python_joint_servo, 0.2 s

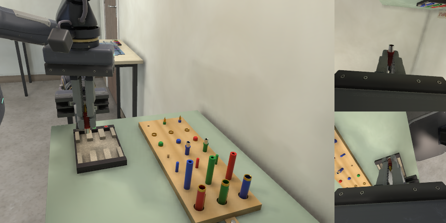R joints -44 25 -45 121 -4 41 110, 370 -196 161, 0 0 -100, -97 26 0, 8. L joints 27 97 53 106 60 13 -171, 371 -198 136, 0 -100 0, 100 0 0, 10. Torso joints 542. Base. Camera 347 -657 374, 35 83 -43, 93 -36 6
right.servo_j([-0.766, 0.432, -0.782, 2.112, -0.075, 0.724, 1.917])
right.gripper.move(0.008)
left.servo_j([0.466, 1.692, 0.923, 1.856, 1.049, 0.222, -2.983])
left.gripper.move(0.010)
torso.move(0.542)
base.move(0.000, 0.000, 0.000)

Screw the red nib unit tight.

right.servo_j([-0.863, 0.484, -0.914, 2.112, 0.043, 0.721, 2.311])
right.gripper.move(0.005)
left.servo_j([0.467, 1.693, 0.923, 1.856, 1.047, 0.222, -2.986])
left.gripper.move(0.000)
